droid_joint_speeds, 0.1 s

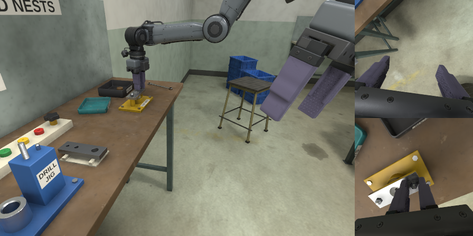R joints 14 19 47 66 -70 -88 -98, 391 -566 71, -1 0 -100, -88 -48 1, 22. L joints 3 4 -22 123 35 -111 80, 426 129 250, 21 -22 -95, -98 -2 -22, 94. Torso joints 624. Camera 703 264 364, -47 -76 -46, -86 52 2

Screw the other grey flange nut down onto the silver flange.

[0.01, 0.01, -0.03, -0.02, 0.06, 0.01, -1.14, 1.00, 0.00, -0.01, 0.00, -0.01, 0.00, 0.01, -0.01, 0.00, 0.003]
